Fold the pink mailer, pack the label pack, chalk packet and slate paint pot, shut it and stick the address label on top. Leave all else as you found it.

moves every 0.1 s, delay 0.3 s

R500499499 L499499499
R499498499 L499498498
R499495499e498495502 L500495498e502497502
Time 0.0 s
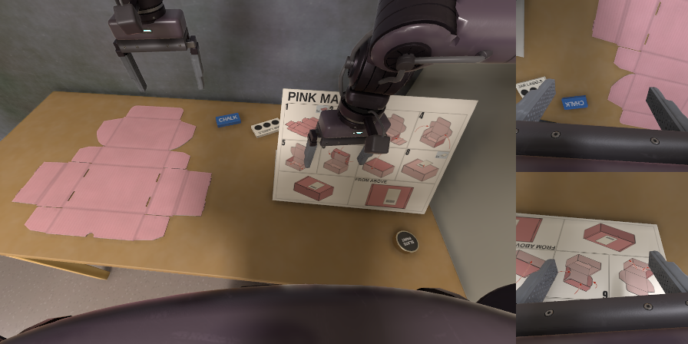C555 R543594320500600500400500493110e606512283 L456566349500600500400500493110e427493277

R499490498e499490502 L500490498e502491503
R500485498e499486502 L499486499e502487503
R500481499e499482502 L499482498e502484503
R499477499e498479501 L499478498e503481502
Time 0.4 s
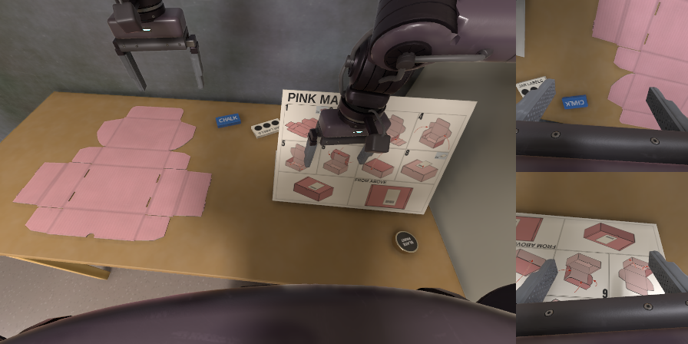C556 R543594321500600500400500493110e605512282 L456566349500600500400500493110e427493277

R499474499e498478501 L500474499e505479501
R499475498e498479501 L500475499e505480502
R500479498e498480502 L499478499e503481502
R500480499e498480502 L499480499e502482503
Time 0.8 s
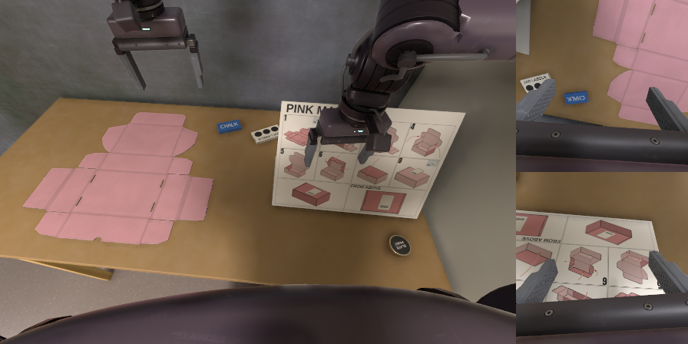C555 R543593320500600500400500493110e606513282 L456565349500600500400500493110e427494277

R500479499e498480502 L499480499e502481503
R499479499e498479502 L499480498e502481502
R499480499e498480502 L500480498e502481502
R499479498e498480502 L500479498e502481503
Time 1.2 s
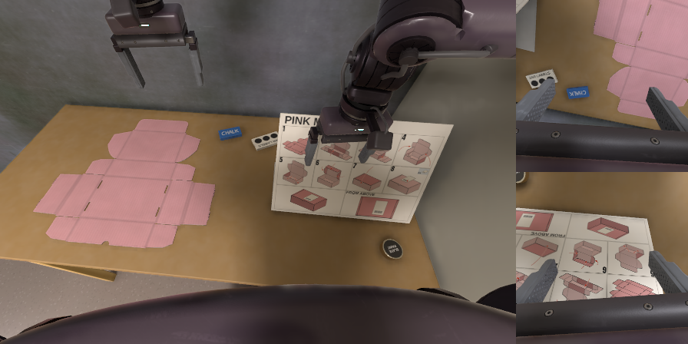C555 R543592320500600500400500493110e606513282 L456564349500600500400500493110e428493277

R500478499e499479502 L499478499e503481503
R500480499e498480502 L499480499e502481503
R500480499e498480502 L499480498e502481502
R499480498e498480502 L499480498e502482503
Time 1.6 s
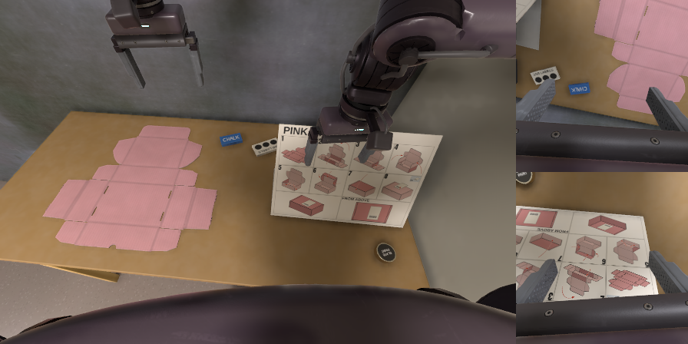C555 R543592320500600500400500493110e606513282 L456564349500600500400500493110e427493277

R499479498e498480502 L499479498e503482503
R499480499e498481502 L500481498e502482503
R499480499e498480502 L500481499e502482503
R500479498e498480502 L499479499e503481503
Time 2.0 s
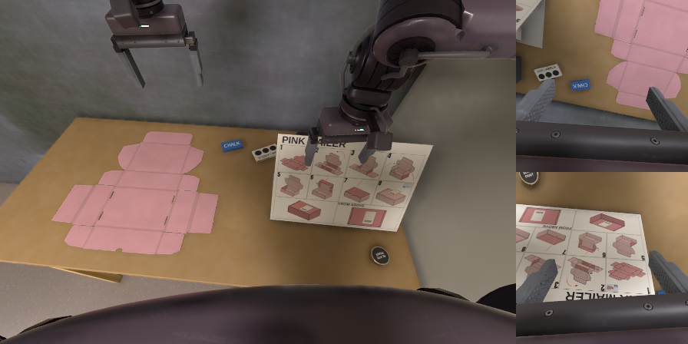C555 R543592320500600500400500493110e606513282 L456565349500600500400500493110e427493277

R500479498e498480502 L499479498e503481502
R499480499e498480502 L500480498e503481502
R499480499e498480502 L499480498e502482503
R499479499e498480502 L499479498e503482503
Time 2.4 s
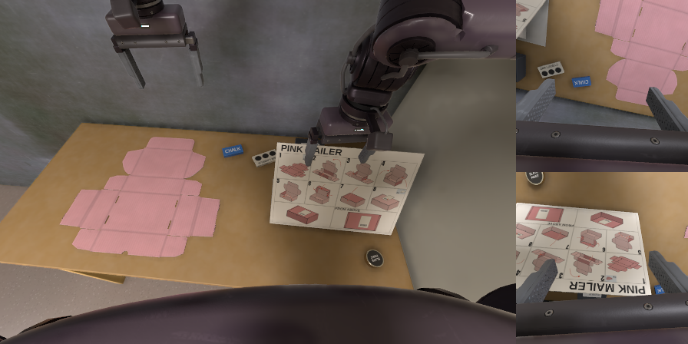C555 R543592320500600500400500493110e606513282 L456565349500600500400500493110e427494277

R499479498e498481502 L499480499e503482503
R500481498e499481502 L499482499e502482503
R500485499e499482503 L499485498e500483504
R499490499e498486504 L500490498e500488504
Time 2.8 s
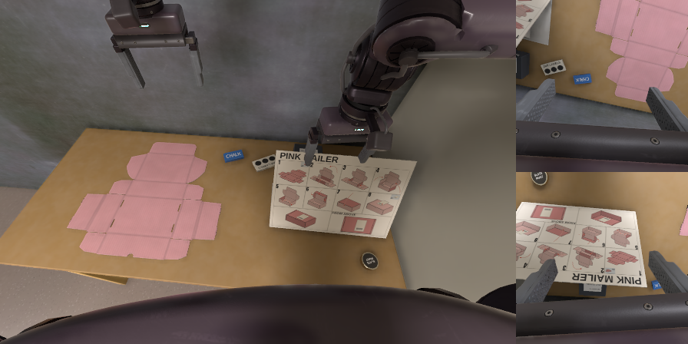C555 R543592320500600500400500493110e606513282 L456564349500600500400500493110e427493277

R499495498e498493503 L500495498e501495503
hold
hold
hold
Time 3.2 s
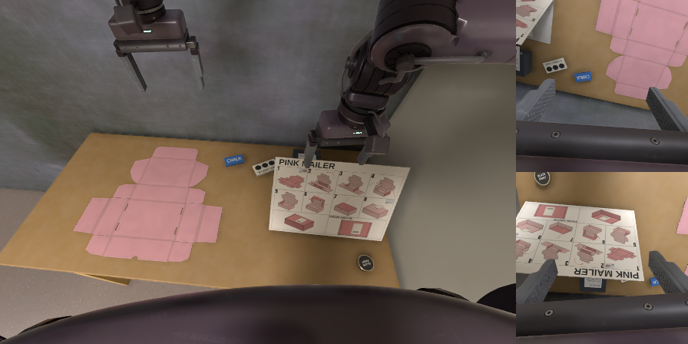C555 R543594320500600500400500493110e606513282 L456567349500600500400500493110e426493277

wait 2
B501502501
B505509505
B511518510
B516527514
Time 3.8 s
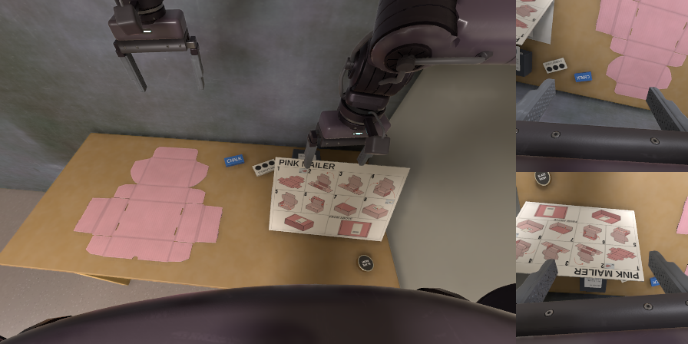C555 R543594320500600500400500493110e606512282 L456566349500600500400500493110e426493277

R492499502 B520536518
B524544523
B528549526
B530553528
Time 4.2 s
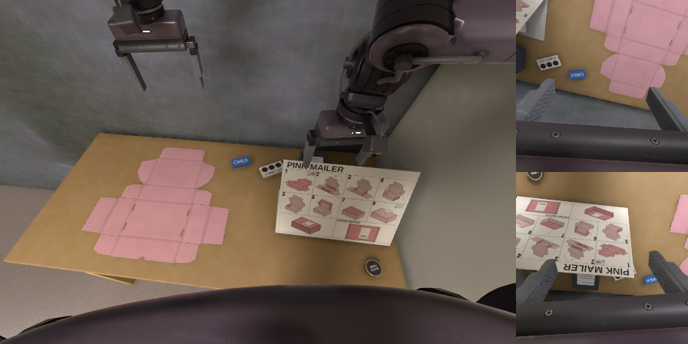C555 R542594321499600500400499493110e602512284 L455566349499600500400499493110e423493278

B531556529
B531557530
B531556529
B530554528
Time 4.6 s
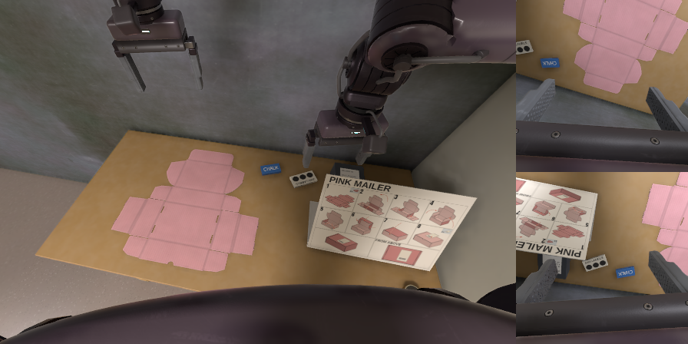C556 R542594320500600500400500493110e605512282 L455567349500600500400500493110e426493277

B528550527
B525545524
B522538521
B517531516
